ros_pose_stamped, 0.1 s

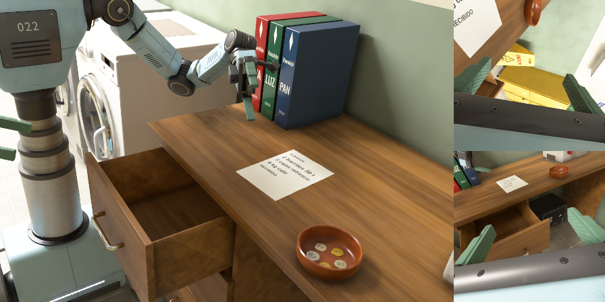R 430 -100 942, 39 88 -28, 92 -38 7, 110. L 457 423 934, 84 -37 -40, 32 -25 91, 110. Camera 1209 -158 1340, -71 49 -50, 54 84 6
right_pose: {position: {x: 0.4297, y: -0.1001, z: 0.9418}, orientation: {x: -0.651, y: -0.462, z: -0.517, w: 0.309}}
right_gripper: {position: 0.1100}
left_pose: {position: {x: 0.4568, y: 0.4230, z: 0.9340}, orientation: {x: 0.722, y: 0.421, z: 0.323, w: 0.444}}
left_gripper: {position: 0.1100}

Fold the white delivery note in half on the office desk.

right_pose: {position: {x: 0.4297, y: -0.1001, z: 0.9419}, orientation: {x: -0.651, y: -0.462, z: -0.517, w: 0.309}}
left_pose: {position: {x: 0.4846, y: 0.4280, z: 0.9129}, orientation: {x: 0.816, y: 0.338, z: 0.324, w: 0.340}}
